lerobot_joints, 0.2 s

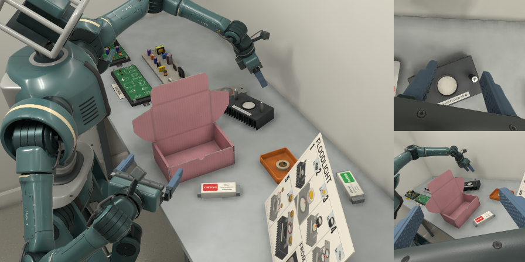R joints 6 46 34 114 -50 90 -36, 349 -295 393, 23 97 -12, 96 -25 -12, 110. L joints 103 61 -122 83 -97 53 45, 571 441 158, 38 11 -92, 32 -95 2, 63. Torso joints 488. Base. Camera 614 -1268 1267, -13 78 -61, 99 11 -7
{"right_j1.pos": 5.9, "right_j2.pos": 45.8, "right_j3.pos": 34.4, "right_j4.pos": 113.9, "right_j5.pos": -49.7, "right_j6.pos": 89.7, "right_j7.pos": -35.8, "right_grip.pos": 100, "left_j1.pos": 103.5, "left_j2.pos": 60.5, "left_j3.pos": -121.6, "left_j4.pos": 82.5, "left_j5.pos": -96.5, "left_j6.pos": 53.1, "left_j7.pos": 45.4, "left_grip.pos": 57, "t1.pos": 488.4, "forward.pos": 0.0, "left.pos": 0.0, "turn_left.pos": 0.0}

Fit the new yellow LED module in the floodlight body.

{"right_j1.pos": 5.9, "right_j2.pos": 45.8, "right_j3.pos": 34.5, "right_j4.pos": 113.8, "right_j5.pos": -49.7, "right_j6.pos": 89.8, "right_j7.pos": -35.9, "right_grip.pos": 100, "left_j1.pos": 103.6, "left_j2.pos": 60.5, "left_j3.pos": -121.6, "left_j4.pos": 82.6, "left_j5.pos": -96.7, "left_j6.pos": 53.2, "left_j7.pos": 45.6, "left_grip.pos": 57, "t1.pos": 488.4, "forward.pos": -3.1, "left.pos": 20.6, "turn_left.pos": 0.9}
